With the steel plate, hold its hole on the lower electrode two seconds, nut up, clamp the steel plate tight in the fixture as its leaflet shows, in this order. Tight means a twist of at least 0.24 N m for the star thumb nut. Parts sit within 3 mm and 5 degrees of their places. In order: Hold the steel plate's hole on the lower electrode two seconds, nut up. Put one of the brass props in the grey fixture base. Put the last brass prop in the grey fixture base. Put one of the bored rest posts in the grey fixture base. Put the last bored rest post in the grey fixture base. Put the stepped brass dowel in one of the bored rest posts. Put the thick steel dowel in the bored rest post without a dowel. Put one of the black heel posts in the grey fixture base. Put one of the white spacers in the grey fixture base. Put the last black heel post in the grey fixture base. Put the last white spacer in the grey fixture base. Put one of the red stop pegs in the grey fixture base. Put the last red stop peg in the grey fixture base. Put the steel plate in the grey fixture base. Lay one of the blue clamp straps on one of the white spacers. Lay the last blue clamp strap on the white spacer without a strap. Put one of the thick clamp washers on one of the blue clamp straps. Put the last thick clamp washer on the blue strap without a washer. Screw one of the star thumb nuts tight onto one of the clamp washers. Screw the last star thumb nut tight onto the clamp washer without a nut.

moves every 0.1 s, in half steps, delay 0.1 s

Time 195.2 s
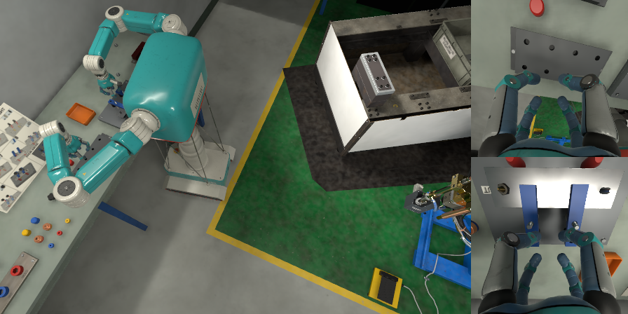C567 R332797482499600500407499463035t500476622i523500621m500524621r476500621e354745551 L317789380499600500444499583039t500526623i527500623m500473623r473500623e353734317

R469496624t500510497i488500496m500488496r512500496
R469498624500500500500t500497502i506500503m500505503r496500503
R471498625t500503500i495500499m500496499r504500499
R471498623t500495502i507500503m500507503r494500503
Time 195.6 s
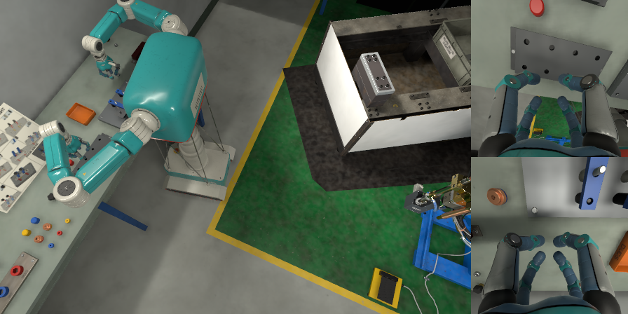C567 R326797507499600500407499463025t500480621i518500621m500519621r481500621e367744570 L317789380499600500444499583039t500526623i527500623m500473623r473500623e353734317

R469498622e555484556
R469500624m500505502
R469502624500502498500t500498501r497500501
R469506624
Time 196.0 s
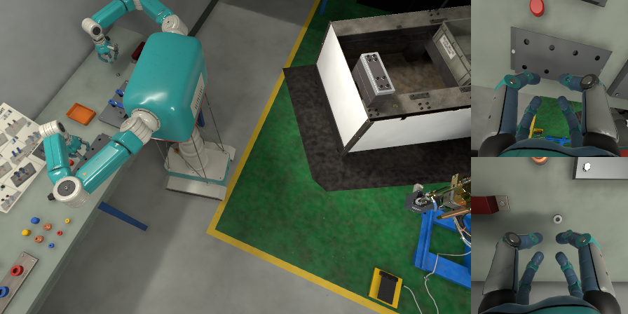C567 R320797534500600500407500463033t500477622i523500623m500523623r477500623e378742580 L317789380499600500444499583039t500526623i527500623m500473623r473500623e353734317

R471510623500500500500
R472518621
R471528616
R473540607
